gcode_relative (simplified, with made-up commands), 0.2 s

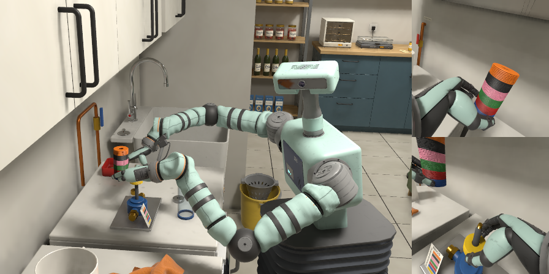R 638 -126 143, 1 53 -85, 100 -3 0, 38, tips 12 12 105, 20 62 105, 5 63 105. L 681 17 227, 47 -78 -40, -86 -51 0, 25, tips 11 -13 105, 13 -63 105, 5 -38 52. Base. Camera 642 1286 832, -16 -92 -36, -99 16 2

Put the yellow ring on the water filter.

T1 G91 G1 X0.2 Y0.1 Z-32.9 A0.0 B0.0 C0.0 S22.9
T2 G91 G1 X0.0 Y0.0 Z0.0 A0.0 B0.0 C0.0 S9.7
